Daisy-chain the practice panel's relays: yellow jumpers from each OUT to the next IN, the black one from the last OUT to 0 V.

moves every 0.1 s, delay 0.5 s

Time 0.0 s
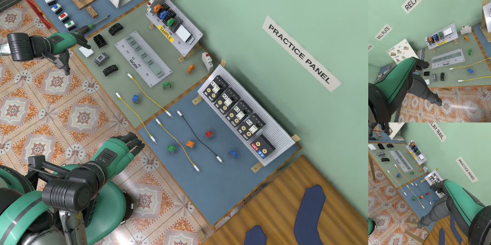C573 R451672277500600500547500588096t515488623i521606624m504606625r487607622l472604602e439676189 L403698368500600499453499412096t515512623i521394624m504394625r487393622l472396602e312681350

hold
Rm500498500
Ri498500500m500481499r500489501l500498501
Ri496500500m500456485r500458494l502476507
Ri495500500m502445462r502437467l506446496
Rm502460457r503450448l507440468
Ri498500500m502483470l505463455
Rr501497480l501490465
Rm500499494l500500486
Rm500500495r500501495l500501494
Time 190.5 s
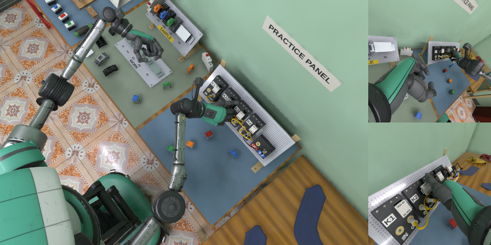C573 R531749342534581549587493451000t565596580i522555580m505557585r488552580l471549569e481715246 L463722379524547415410477462012t518472606i518434608m506456574r490460566l478461560e379718347

R495505473509502490500i500499499r500501500
R498506480507502492500r500502501
R499504490m499500500
R499502497501500499500
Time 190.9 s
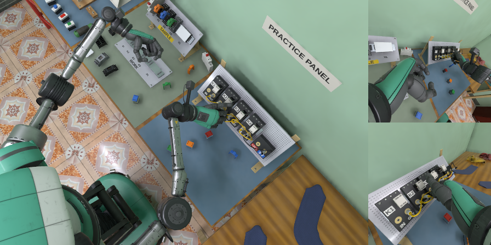C573 R523746337538576553587491451000t565596580i522555581m505555584r488550578l471549569e488719239 L462722379524547415410477462012t518472606i518434608m506456574r490460566l478461560e379718347

hold
hold
hold
hold
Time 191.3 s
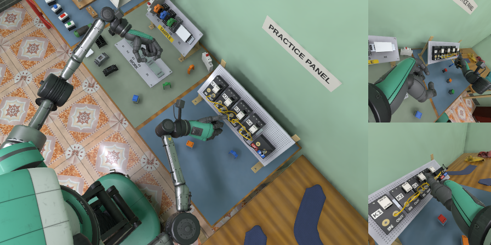C573 R522747328547566559584486448000t565596580i522554580m505555584r488551578l471549569e493724230 L462722378524547415410477462012t518472606i518434608m506456574r490460566l478461560e379718347

R500499501498500502500i501500500
R501497503496500504500
R503495506493500507500m499500500
R505493508491500510500i501501501m498500500
R506492512492500509500i501502501
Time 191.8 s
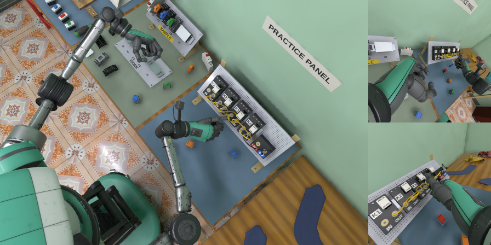C573 R522747328547565560585487449000t565596580i522554580m505555584r488551579l471549569e493724230 L462722378524547415410477462012t518472606i518434608m506456574r490460566l478461560e379718347

R507492515495500506500m498499499
R509495515497500503500m497499499
R510498514i502502501e490489514
R509503511m497498499
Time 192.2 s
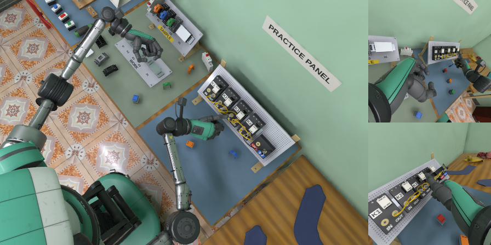C573 R523746330541573554586489449000t565596580i523552578m505556585r488551579l471549569e491721234 L462722378524547415410477462012t518472606i518434608m506456574r490460566l478461560e379718347

R508506507m497499499
R506509505m498500499
R506508504m498501500
R506509504i501504502m499502500
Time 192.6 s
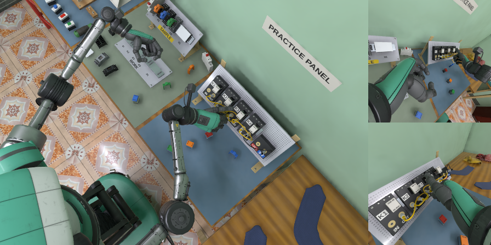C573 R526744336535580549586493450000t565596580i524551578m505555584r488551579l471549569e486716242 L462722379524547415410477462012t518472606i518434608m506456574r490460566l478461560e379718347

R506511504m499502501
R507514504i500504502m500502502
R509515505m500502503
R510517506i500503503m500502504e499499502
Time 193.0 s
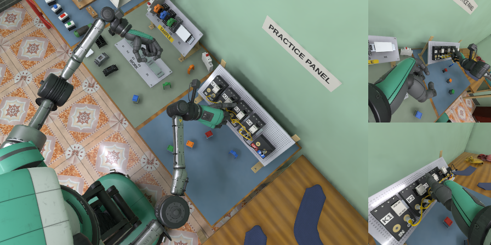C573 R529746339535580549586492450000t565596580i524550577m504554583r488551579l471549569e483716244 L462722378524547415410477462012t518472606i518434608m506456574r490460566l478461560e379718347

R511518506m500502504e500497501
R509513504i499504503e501498500
R506514500i499504502e502501498 L502500501
Ri499502501m500500503
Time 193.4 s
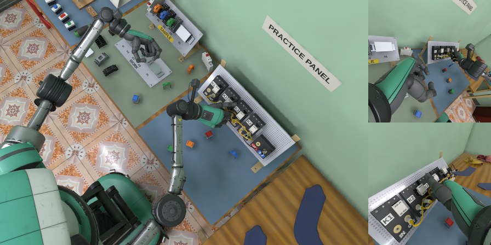C573 R530746339537579548586491449000t565596580i524550577m505555581r488551579l471549569e482716246 L461721378524547415410478462012t518472606i518434608m506456574r490460566l478461560e379718347

R506517500m500499503
Ri500499499r500500501
hold
hold
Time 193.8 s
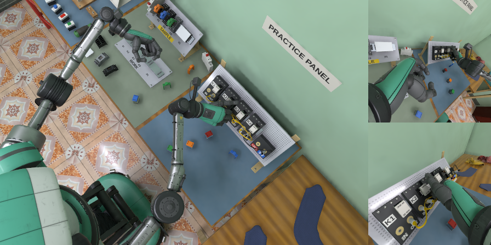C573 R531747342537580547586489450000t565596580i523554580m505557583r488551578l471549569e481713247 L461722378524547415410478462012t518472606i518434608m506456574r490460566l478461560e379718347

R504510499
R502506497
R498501494m500500502
R493496490
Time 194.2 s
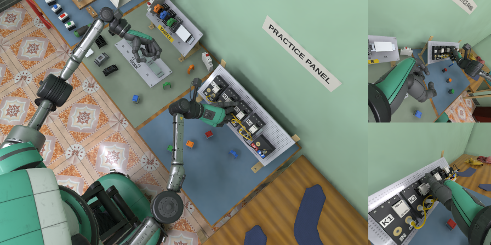C573 R531748341537580547586489450000t565596580i522555580m505555584r488551579l471549569e481713247 L462722378524547415410478462012t518472606i518434608m506456574r490460566l478461560e379718347

R489495485504501500500
R487495480505501497500m500500499
R487499478507501493500
R488504479509501491500m500500498
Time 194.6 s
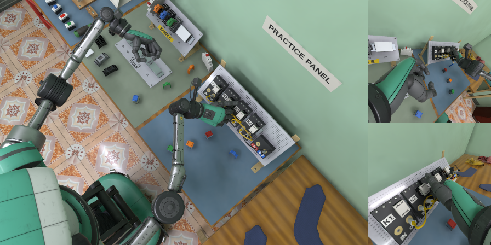C573 R531748341536580548586490451000t565596580i522554580m505555585r488551579l471549569e483713245 L462722379524547415410477462012t518472606i518434608m506456574r490460566l478461560e379718347

R489507483509500491500e513509479
R491506487507500493500
R495503492504500496500
hold
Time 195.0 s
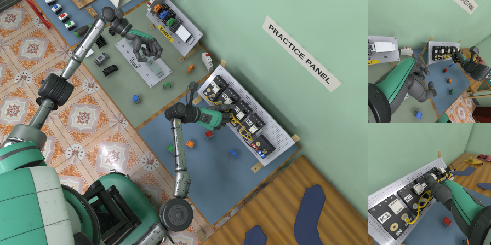C573 R527745335539577551586490450000t565596580i522554580m505555586r488551579l471549569e490716237 L462722378524547415410477462012t518472606i518434608m506456574r490460566l478461560e379718347

R500500499
hold
hold
R500499501498500502500
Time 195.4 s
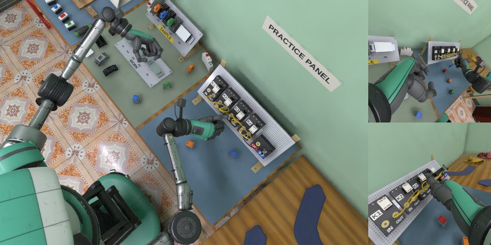C573 R522747328547565559584486448000t565596580i522554580m505555584r488551579l471549569e494719230 L462722378524547415410477462012t518472606i518434608m506456574r490460566l478461560e379718347

R501497503496500505500
R502495506494500508500
R503494508491500510500
R505493512492500509500
R507493515494500507500
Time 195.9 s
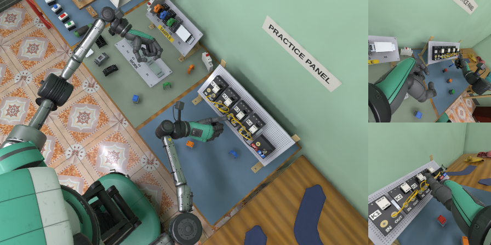C573 R522747328547566559584486448000t565596580i522554580m505555584r488551579l471549569e494719230 L462722378524547415410477462012t518472606i518434608m506456574r490460566l478461560e379718347

R509496515497499504500
R510499514
R510504510500500500500
R509507507
